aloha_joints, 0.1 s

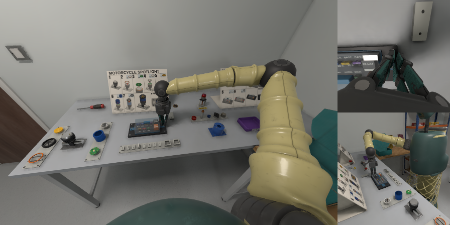R joints 115 49 65 120 102 77 -83, 634 -180 33, 0 0 -100, -52 -86 0, 8. Torso joints 493. Base. Head -20 39. Camera 131 -30 533, 73 -27 -63, -34 -94 0
[2.013, 0.855, 1.129, 2.088, 1.774, 1.350, -1.454, 0.07, 0.493, 0.000, 0.000, 0.000, -0.350, 0.680]

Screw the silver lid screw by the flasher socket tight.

[2.042, 0.862, 1.093, 2.101, 1.783, 1.332, -1.041, 0.00, 0.493, 0.000, 0.000, 0.000, -0.349, 0.680]
